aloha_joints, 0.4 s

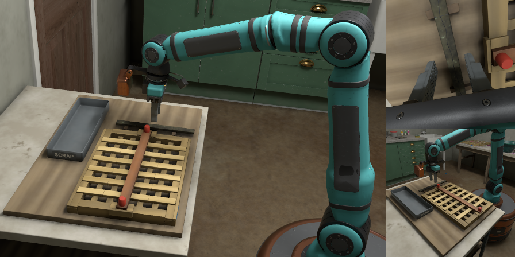R joints 25 9 103 0 68 -20, 663 -276 832, 0 0 -100, 8 100 0, 42. Camera 585 1082 1621, -3 -85 -52, -100 -1 8
[0.430, 0.150, 1.804, 0.002, 1.182, -0.351, 0.38]

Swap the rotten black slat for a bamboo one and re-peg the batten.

[0.430, 0.164, 1.835, 0.003, 1.138, -0.343, 0.38]
